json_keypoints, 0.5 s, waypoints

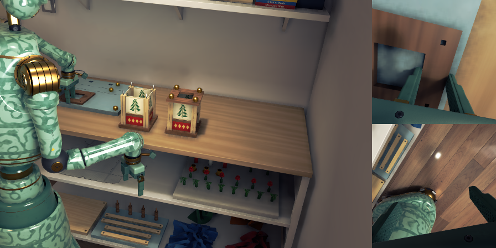R 371 -297 681, 0 0 -100, 0 -100 0, 110. L 379 354 816, 0 -1 -100, -79 -62 0, 39. Base. Camera -242 -1365 1625, 56 68 -47, 79 -61 6
{"right": {"points": [370.6, -296.8, 800.5, 370.6, -231.8, 680.6, 370.6, -361.8, 680.5]}, "left": {"points": [378.3, 354.9, 936.1, 355.4, 335.7, 816.1, 402.0, 372.2, 816.0]}, "base": [0.0, 0.0, 0.000]}

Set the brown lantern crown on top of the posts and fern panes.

{"left": {"points": [379.2, 352.6, 967.9, 360.3, 336.6, 847.9, 399.0, 366.9, 847.9]}}
